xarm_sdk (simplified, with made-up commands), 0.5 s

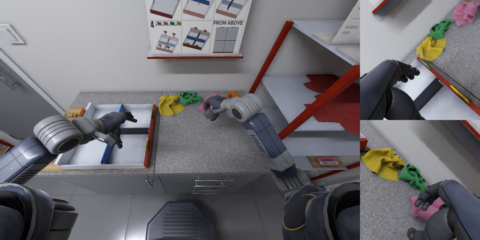R 515 -141 156, 15 5 -99, 95 28 16, 39, tips 15 21 124, 24 74 125, 6 76 124, -10 40 66, -21 39 59. L 395 212 183, 11 -8 -99, -95 28 -13, 96, tips 15 12 123, 21 -106 124, 4 -106 125, -13 -107 122, -28 -104 102. Base. Head 0 52. Camera 108 0 633, 61 0 -79, 0 -100 0
right.set_servo_cartesian([514.9, -140.7, 156.4, 170.8, -0.4, 106.3])
right.set_gripper_position(348)
right.move_thumb(15.2, 20.5, 124.1)
right.move_index(23.6, 74.1, 125.1)
right.move_middle(6.5, 75.6, 124.5)
right.move_ring(-10.0, 40.4, 65.5)
right.move_little(-21.4, 39.4, 59.4)
left.set_servo_cartesian([395.4, 212.1, 183.2, -172.3, -2.8, -106.9])
left.set_gripper_position(850)
left.move_thumb(15.1, 12.0, 123.1)
left.move_index(21.1, -105.7, 124.2)
left.move_middle(4.0, -106.2, 125.3)
left.move_ring(-12.5, -106.9, 121.5)
left.move_little(-28.1, -104.4, 102.2)
base.move(0.0, 0.0, 0.0)
head.move(0.0, 52.0)

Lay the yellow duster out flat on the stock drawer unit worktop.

right.set_servo_cartesian([592.0, -61.4, 128.1, 174.0, -0.2, 103.0])
right.set_gripper_position(338)
right.move_thumb(15.2, 19.5, 124.1)
right.move_index(23.6, 73.4, 124.6)
right.move_middle(6.5, 73.2, 124.9)
right.move_ring(-10.0, 40.3, 65.6)
right.move_little(-21.2, 39.3, 58.9)
left.set_servo_cartesian([395.5, 212.2, 183.0, -172.3, -2.7, -106.9])
base.move(0.0, 0.1, 0.0)
